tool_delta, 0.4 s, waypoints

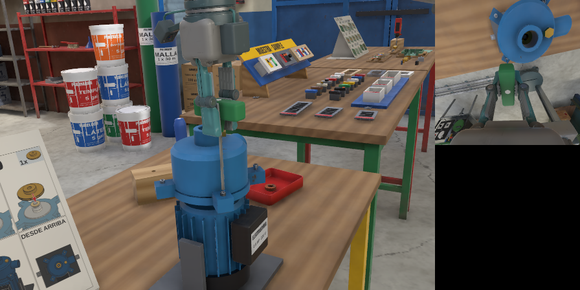R -4 143 535, 3 100 0, 66 -2 75, 20. Base. Camera 451, -2 31 95, 100 5 0

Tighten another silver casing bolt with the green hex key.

R500500508499501466492 B500500500
